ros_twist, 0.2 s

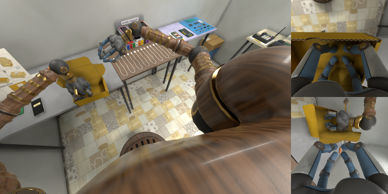R 719 -18 1051, 2 90 -44, 71 29 64, 23, tips 0 -22 179, 21 0 179, 0 21 178, -21 0 179. L 645 215 837, -1 2 -100, -69 72 2, 34, tips 0 30 175, 24 0 174, 0 -24 174, -24 0 174. Base. Head -26 61. Camera 93 -30 1496, 43 -22 -87, -44 -90 0

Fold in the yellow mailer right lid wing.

right_twist: {linear: {x: -0.021, y: 0.192, z: 0.001}, angular: {x: -0.01, y: -0.12, z: -0.03}}
right_gripper: {position: 0.024}
right_thumb: {thumb_x: 0.000, thumb_y: 0.000, thumb_z: 0.000}
right_index: {index_x: 0.000, index_y: 0.000, index_z: 0.000}
right_middle: {middle_x: 0.000, middle_y: 0.000, middle_z: 0.000}
right_ring: {ring_x: 0.000, ring_y: 0.000, ring_z: 0.000}
left_twist: {linear: {x: 0.000, y: 0.000, z: 0.000}, angular: {x: 0.00, y: 0.00, z: 0.00}}
left_gripper: {position: 0.038}
left_thumb: {thumb_x: 0.000, thumb_y: 0.063, thumb_z: 0.029}
left_index: {index_x: 0.082, index_y: 0.000, index_z: 0.038}
left_middle: {middle_x: 0.000, middle_y: -0.087, middle_z: 0.038}
left_ring: {ring_x: -0.088, ring_y: 0.001, ring_z: 0.038}
cmd_vel: {linear: {x: 0.000, y: 0.000}, angular: {z: 0.00}}
head: {pan: 0.00, tilt: 0.00}
